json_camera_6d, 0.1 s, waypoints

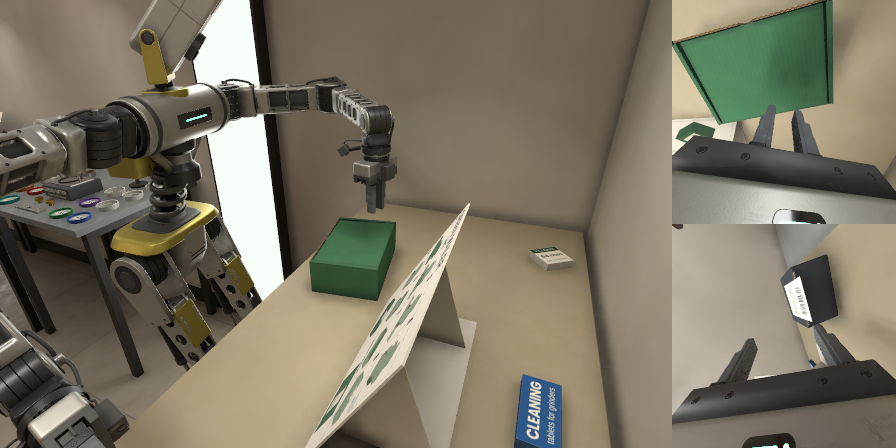R -200 281 382, 81 43 -39, -12 78 61, 80. L 98 -45 955, 4 90 43, 67 -35 65, 24. Base. Camera 548, -4 -90 -43
{"right": {"position": [-0.200, 0.281, 0.382], "rotation": [-0.567, 0.453, -0.688, -0.119, 0.781, 0.613], "gripper": 0.080}, "left": {"position": [0.098, -0.045, 0.955], "rotation": [-0.738, -0.264, 0.621, 0.674, -0.346, 0.653], "gripper": 0.024}, "base": [0.000, 0.000, 0.000]}

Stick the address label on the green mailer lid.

{"right": {"position": [-0.211, 0.294, 0.351], "rotation": [-0.559, 0.361, -0.746, -0.169, 0.832, 0.529], "gripper": 0.080}, "left": {"position": [0.098, -0.044, 0.955], "rotation": [-0.733, -0.266, 0.626, 0.679, -0.344, 0.648], "gripper": 0.024}, "base": [0.000, 0.000, 0.000]}
